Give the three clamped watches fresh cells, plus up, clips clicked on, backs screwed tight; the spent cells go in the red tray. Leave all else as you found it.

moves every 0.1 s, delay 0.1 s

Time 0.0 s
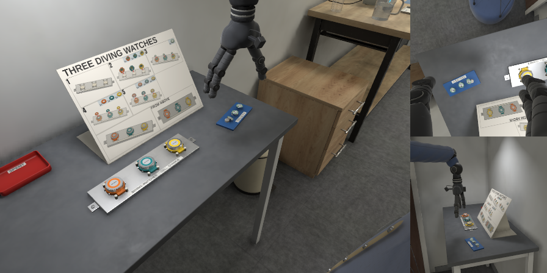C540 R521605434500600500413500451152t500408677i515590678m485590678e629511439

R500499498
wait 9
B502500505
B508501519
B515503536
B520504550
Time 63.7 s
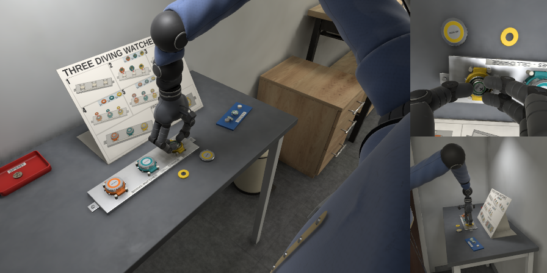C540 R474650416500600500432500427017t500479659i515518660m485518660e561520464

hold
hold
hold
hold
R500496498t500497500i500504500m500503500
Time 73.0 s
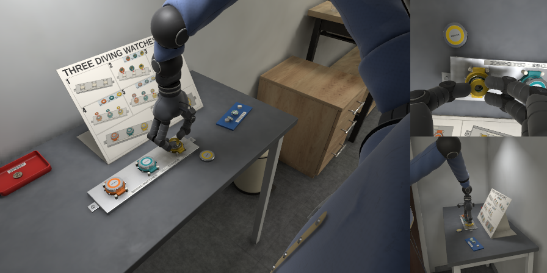C540 R475647416500600500432500427021t500476659i515519660m485521661e560507457

hold
R500502499e501508505
R501504500e502515509
R501505500e502518510
R501504499e502516509
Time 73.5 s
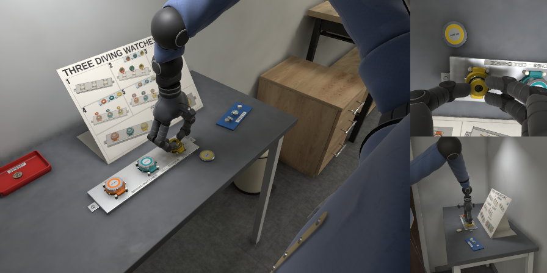C540 R475648416500600500432500427021t500476659i515519660m485521661e560512460

R499502498e500511505
R498500498
R499500498
R500499497
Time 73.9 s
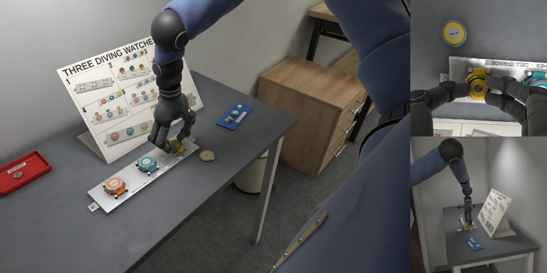C540 R474649416500600500432500427021t500476659i515519660m485521660e560514461

R501499497
R502499498
R502499499
R502499500
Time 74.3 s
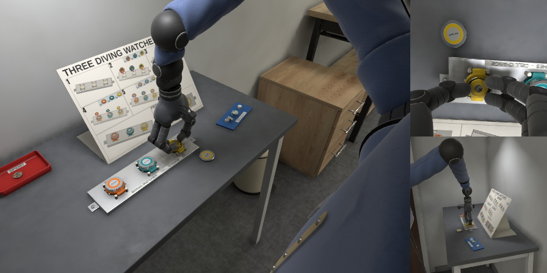C540 R475650416500600500432500427021t500476659i515519660m485521660e561514461

R501499500
R500499501
R499500500
R498500499
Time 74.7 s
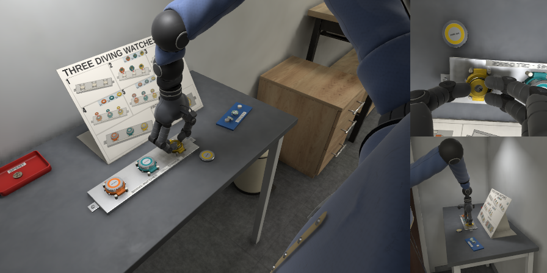C540 R475650416500600500432500427021t500476659i515519660m485521660e561514461

R499499498
hold
R500500498
hold
R500501499
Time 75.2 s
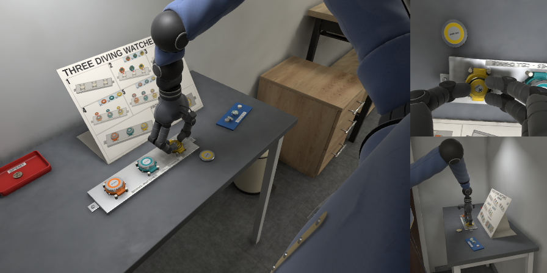C540 R475650416500600500432500427021t500476658i515519660m485521660e560514461

hold
hold
R500500499
R500499499
R500498499
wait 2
Rt500503499i500498499m500497499
Rt500500499i500499500m500499500
Rt500498500i500502500m500502500
Rt500497500i500503500m500503500
R500498498t500496500i500504500m500504500
R500498498t500498500i500504500
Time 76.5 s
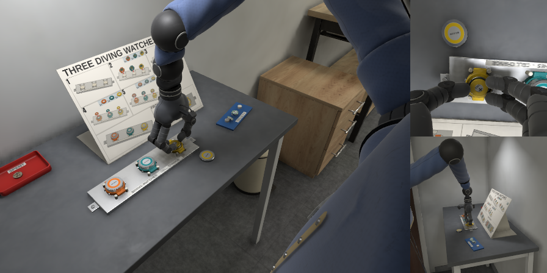C540 R475650416500600500432500427026t500474658i515521660m485524661e560514461

Ri500503500
Ri500502500m500501499
hold
Ri500501500
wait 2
R500496499t500492500i500509500m500508500
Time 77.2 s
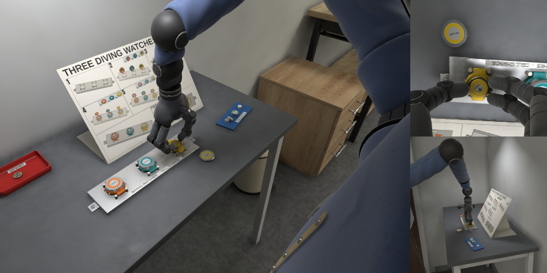C540 R475649416500600500432500427030t500473658i515525660m485525660e560514461

R500493499500499500500
R501490498500493500500
R503489497500484500500e505492498
R507490497500469500500e508489497
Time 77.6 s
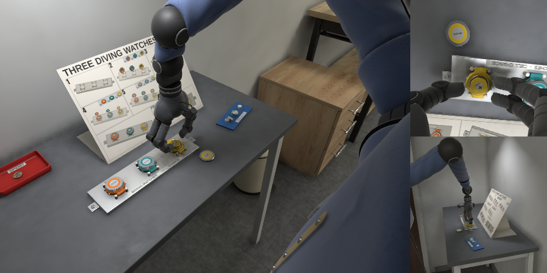C540 R475646416500600500441500419045t500465658i515533660m485533660e562512460

R511491496501457500500e510489497
R517493495501452500500e514492498
R521494494500450500500e517493499
R524496493500450500500e519494501
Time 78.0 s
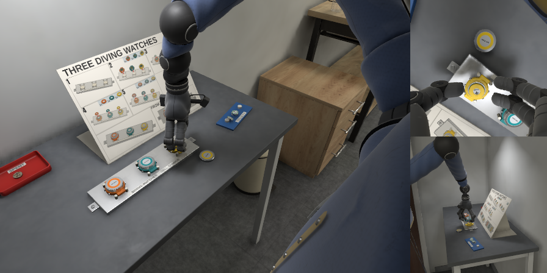C540 R482644414500600500505500400046t500465658i515534660m485533660e568507459

R526498492500450500500e519495501
R525500492500450499500e518497502
R521501493500451499500e515499502
R517502495501451500500e512500502
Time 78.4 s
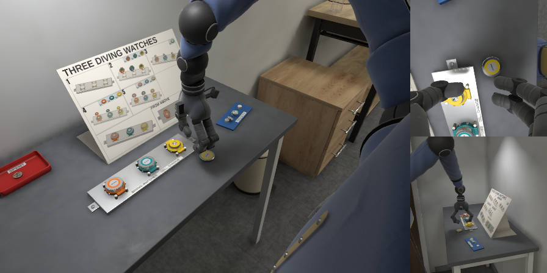C540 R492644411500600500571500429046t500465658i515534660m485533660e575505459

R514504495501451500500e510501502
R512506495500451500500e507503502
R510508496500451499500e505504504
R508509497500451500500e503506504
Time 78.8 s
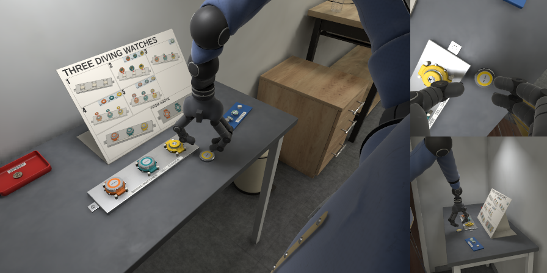C540 R497647410500600500600500495046t500465658i515534660m485533660e577505459

R506510498500451500500e501507504
R504509498501453500500e499506503
R502509498501459500500e500515508
R501507498500467500500e505529516
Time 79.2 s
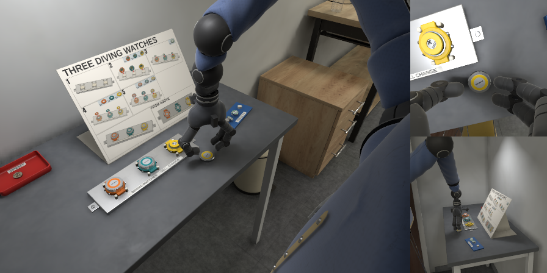C540 R499651410500600500581500559046t500465658i515534660m485533660e576508461

R501504499500478500500e507528516
Re504516508
hold
hold
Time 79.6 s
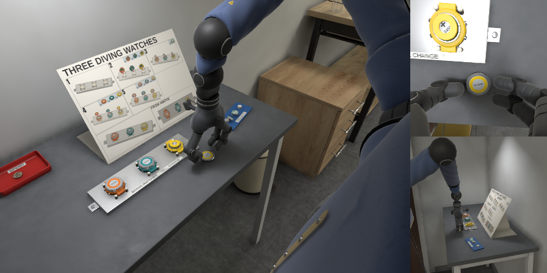C540 R499653410500600500568500573046t500465658i515534660m485533660e577514464

R499499498
R500504499e503511506
R501508500e503518509
R501509500e503521510
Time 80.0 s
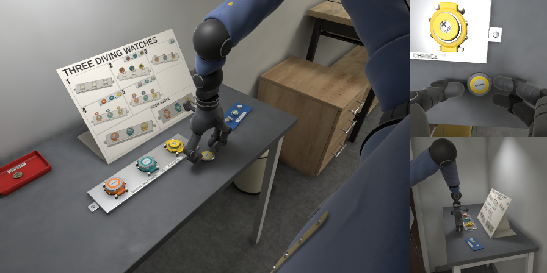C540 R499655410500600500568500573046t500465658i515534660m485533660e577518466

R500506499e503518508
R500503498
hold
hold
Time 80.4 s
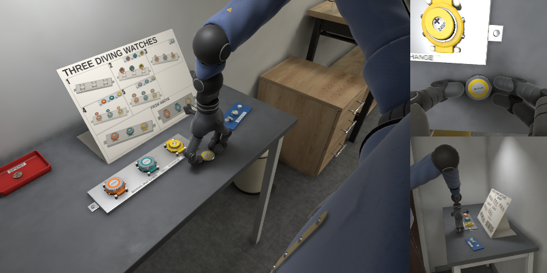C540 R499657410500600500568500573046t500465658i515534660m485533660e577522468

Rt500503500i500496500m500496500
Ri500495500m500495500
Rt500503500i500495500
Rt500506500i500495500m500495500
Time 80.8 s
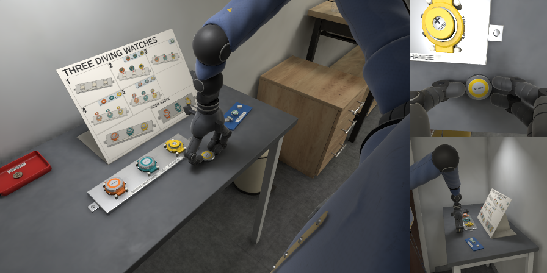C540 R499657410500600500568500573039t500468658i515530660m485529660e577522468

Ri500495500m500495500
Rt500499500i500495500m500500501
Rt500501499i500498499m500498499
Rt500505498i500496498m500495498
Rt500509497i500495497m500494497
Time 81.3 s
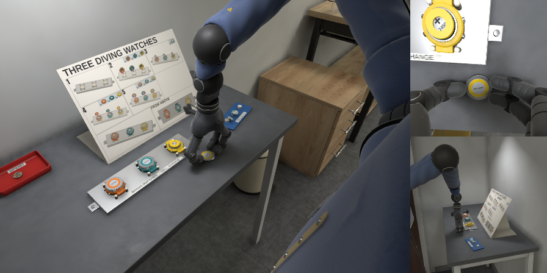C540 R499657410500600500568500573037t500468659i515527660m485528660e577522468

Rt500507498i500496498m500495498
Rt500508497i500494498m500494498
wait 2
R500496499t500508497i500493497m500493497
R500492499t500509497
R500485499
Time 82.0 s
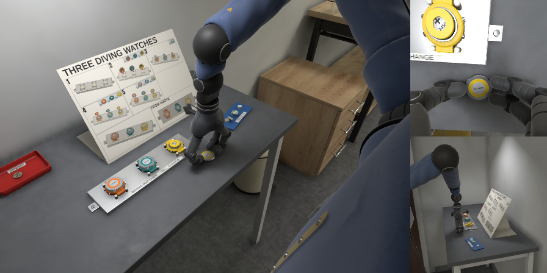C540 R499656410500600500568500573036t500469659i515527661m485528660e578521467

R499479499t500509496
R494475500m500492497
R488476501
R480482503i500492497e493489495
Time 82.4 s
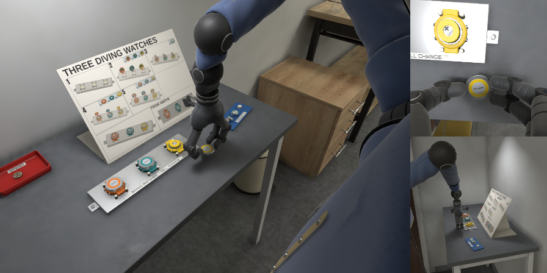C540 R498647410499600500568500573036t500469659i515528660m485528660e580516465

R473488505e486492495
R464494507t500510496e477497496
R458498509e471501496
R463502508t500510495
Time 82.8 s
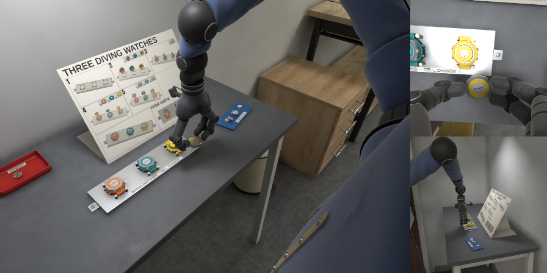C540 R485643414500600500568500573036t500469659i515527661m485528660e569514463

R472504505
R484506502
R493506501
R498503500
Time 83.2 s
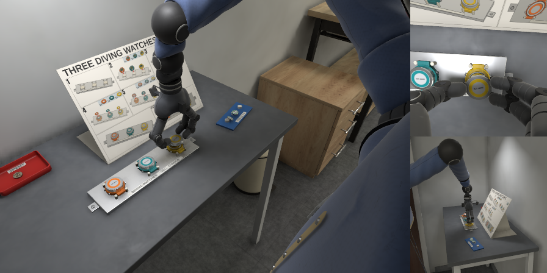C540 R475646416500600500568500573036t500469659i515528661m485528660e562516462

R500500499
R500499498
hold
R500499498
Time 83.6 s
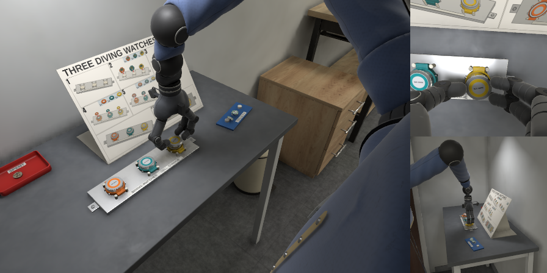C540 R474647416500600500568500573036t500469659i515528661m485528660e562516462

R500502498
R500505498
R499505498
R499503498
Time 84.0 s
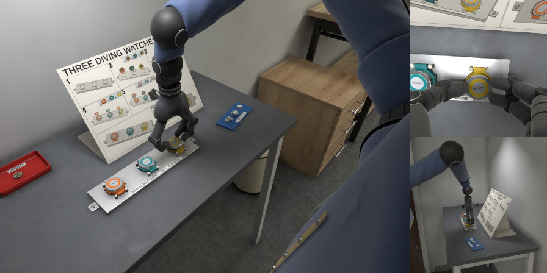C540 R474649416500600500568500573036t500469659i515528661m485528660e561517463

R500501498
hold
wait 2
R500500498500502500500
R500500498500512500500
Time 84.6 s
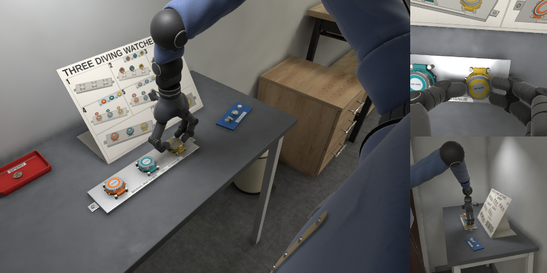C540 R474649416500600500569500572036t500469659i515528661m485528661e561517463

R500500498500524500500e501505503
R500500498500537500500
R500500498500545500500e502509504
R500500498500550500500i500491496m500491497
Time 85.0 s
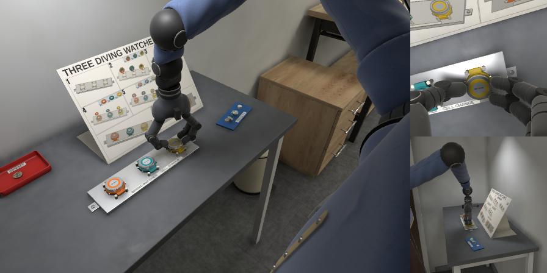C540 R474649416500600500595500531036t500469659i515528661m485529661e561519464

R500500498500550500500e502510505
R500500497500549501500
R499500497500549500500e502508505
R499500497500550500500
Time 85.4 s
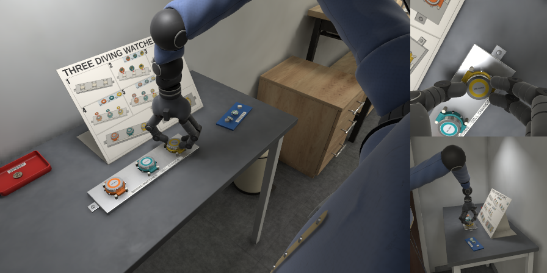C540 R474649416500600500592500460036t500469659i515528660m485528661e562522465

R499500497500550500500e501509504
R499500497500550500500
R499500497500550500500e501510504
R499500498500549500500
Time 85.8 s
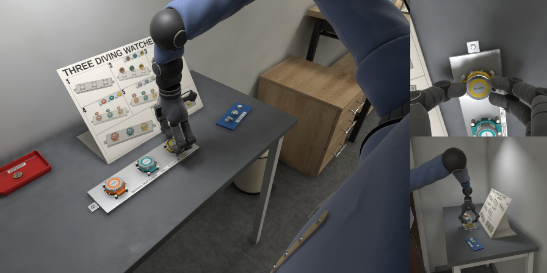C540 R474649416500600500542500409036t500469659i515528660m485528661e562525466

R498500498500550500500e501509504
R498500498500550500500
R498500498500550500500e501508504
R498500498500550500500
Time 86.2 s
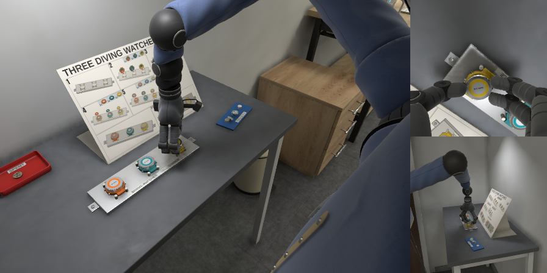C540 R474649416500600500471500404036t500469659i515527660m485528661e562528468

R498500498500550500500e502509504
R498500499500550501500
R498500499500550500500e503509504
R499500499499550500500
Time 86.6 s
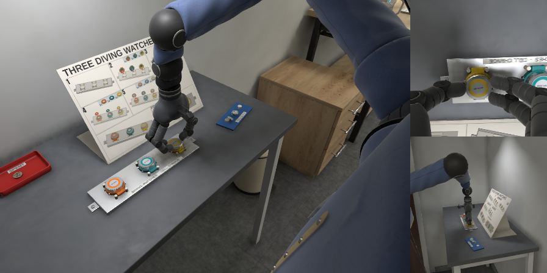C540 R474649416500600500414501449036t500468659i515527660m485528660e562531469

R499500499499550500500e503508503
R499500499500547500500
R499500499500537500500e501496499
R499500499500525501500e501486495
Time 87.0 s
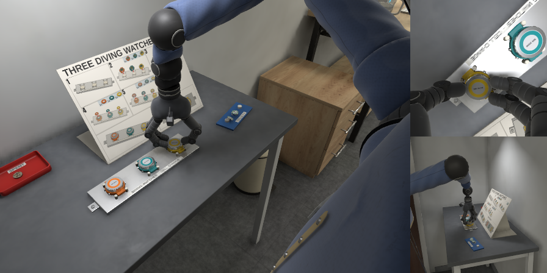C540 R474649416501600499401501512036t500468658i515527660m485528660e562532469

R499499499500512501500
R499499499500504500500
hold
hold
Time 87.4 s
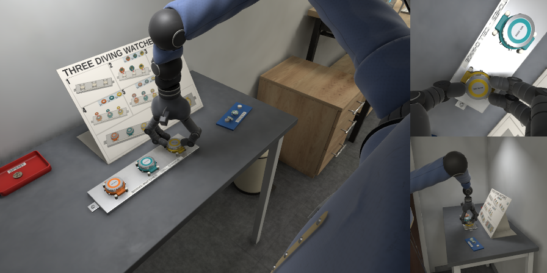C540 R474649416501600499403501523036t500468659i515527660m485527660e562529468

Rt500506498i500496498m500496499
Rt500500499i500501500m500499500
Rt500498500i500502500m500502500
Rt500497500i500503500m500503500
Rt500497500i500503500m500504500
hold
R501499498t500500501i500503500m500502500
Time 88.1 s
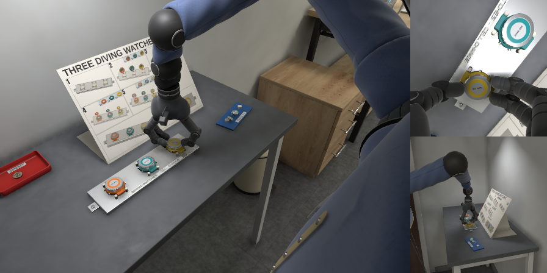C540 R474649416501600499403501523042t500465658i515530660m485530661e562529468

Rt500501500i500502500
R500499499500494500500t500502500
R500499499500482500500
R500499498501469500500e501497500
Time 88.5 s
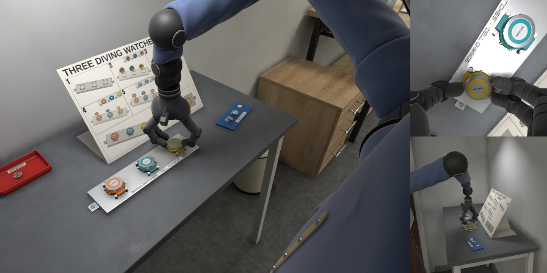C540 R474649416501600499401501516043t500466659i515532660m485532661e562529468

R500498498501459500500
R500498499500454500500e501494498
R500499499500452500500
R500499499500453500500e500495498
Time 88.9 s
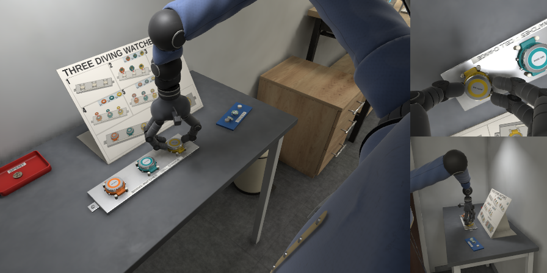C540 R474649416501600500410500456043t500466658i515532660m485532661e562526467

R500499499500452500500
R500498499500452500500e501494498
R500499498500452500500
R500499498501452500500e500494498
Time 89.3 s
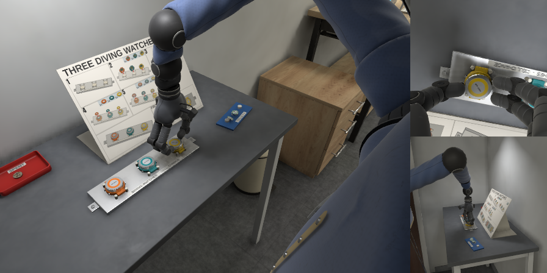C540 R474649416501600500461500408043t500466658i515532660m485532661e561523465

R500499498501452501500
R500498498500452500500e501494498
R501498499500452500500
R500499499500453500500e500494497
